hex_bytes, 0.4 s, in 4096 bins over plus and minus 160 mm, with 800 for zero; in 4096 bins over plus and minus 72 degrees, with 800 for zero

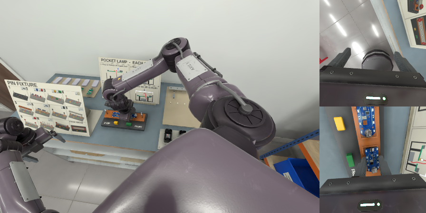R -174 621 420, 4 95 31, 12 -31 94, 30. L -514 574 193, 0 100 0, 65 0 76, 110. Base. Head -49 52. Camera 681, 0 79 62, 100 0 0

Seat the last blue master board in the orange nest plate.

80E8137CC800800800FFF804800803800800800000800800800800800
